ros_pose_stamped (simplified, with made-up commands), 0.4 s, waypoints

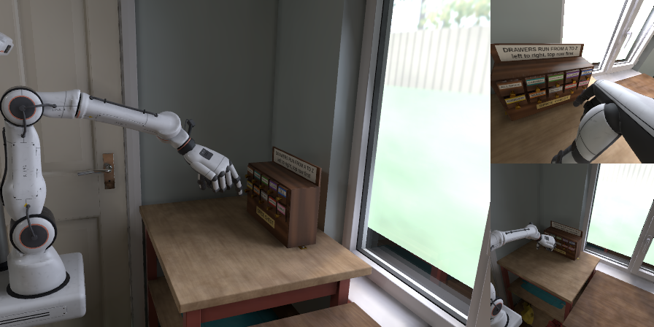R 652 39 164, 30 31 -90, 70 -71 -1, 84, tips 21 -6 177, 22 138 178, 9 62 105, -14 57 93, -30 56 84. Base. Camera 192 -1229 600, 39 89 -25, 92 -39 3
pose: {position: {x: 0.6515, y: 0.0389, z: 0.1639}, orientation: {x: -0.903, y: -0.368, z: -0.203, w: 0.087}}
gripper: {position: 0.0844}
thumb: {thumb_x: 0.0212, thumb_y: -0.0058, thumb_z: 0.1766}
index: {index_x: 0.0218, index_y: 0.1379, index_z: 0.1779}
middle: {middle_x: 0.0091, middle_y: 0.0621, middle_z: 0.1050}
ring: {ring_x: -0.0138, ring_y: 0.0573, ring_z: 0.0935}
little: {little_x: -0.0301, little_y: 0.0557, little_z: 0.0842}
base: {forward: 0.0000, left: 0.0000, turn_left: 0.000}

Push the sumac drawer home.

finished: true
